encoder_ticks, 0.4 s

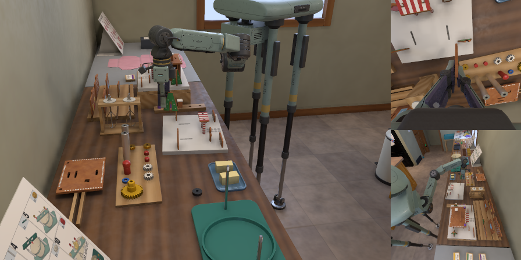R joints -54 114 90 63 68 101 32, 797 213 183, 0 1 -100, 68 73 0, 3. Torso joints 602. Base. Camera 1472 1233 678, -56 -69 -45, -78 63 1
1431,3350,3075,2765,2824,3195,2413,3,602,0,0,2048

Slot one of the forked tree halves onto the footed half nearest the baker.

1414,3310,3112,2739,2855,3158,2377,0,602,0,0,2048
